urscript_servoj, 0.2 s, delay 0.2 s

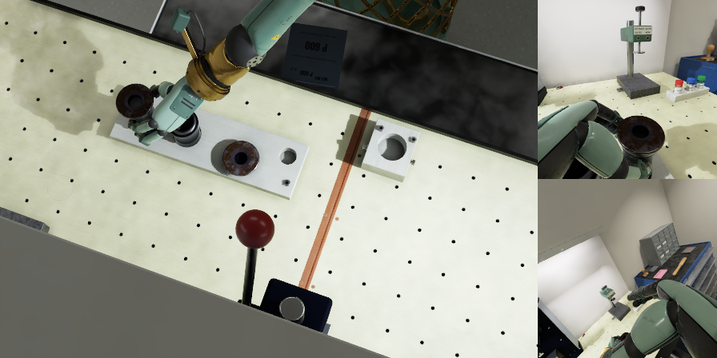R joints 158 18 78 114 83 46 -14, 337 111 440, 23 91 -36, 96 -28 -9, 81, tips 13 -10 103, 18 89 104, 3 90 105. L joints 99 34 19 60 -40 11 61, 590 308 60, 48 -49 -73, -71 -70 0, 32, tips 13 -12 104, 17 -58 105, 3 -56 105. Torso joints 773. Camera 573 786 1182, -9 -27 -96, -91 42 -3
servoj([2.7660, 0.3146, 1.3647, 1.9944, 1.4409, 0.7953, -0.2416]) # right
rq_move(0) # right
set_thumb([0.013, -0.010, 0.103]) # right
set_index([0.018, 0.089, 0.104]) # right
set_middle([0.003, 0.090, 0.105]) # right
servoj([1.7352, 0.5890, 0.3280, 1.0510, -0.6961, 0.1835, 1.0646]) # left
rq_move(153) # left
set_thumb([0.013, -0.012, 0.104]) # left
set_index([0.017, -0.058, 0.105]) # left
set_middle([0.003, -0.056, 0.105]) # left
set_torso([0.773])

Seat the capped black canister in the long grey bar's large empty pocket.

servoj([2.7632, 0.3054, 1.3645, 1.9850, 1.4417, 0.7945, -0.2435]) # right
servoj([1.7360, 0.5973, 0.3356, 1.0531, -0.7020, 0.1796, 1.0612]) # left
rq_move(200) # left
set_thumb([0.015, -0.032, 0.100]) # left
set_index([0.017, -0.045, 0.102]) # left
set_middle([0.003, -0.051, 0.103]) # left
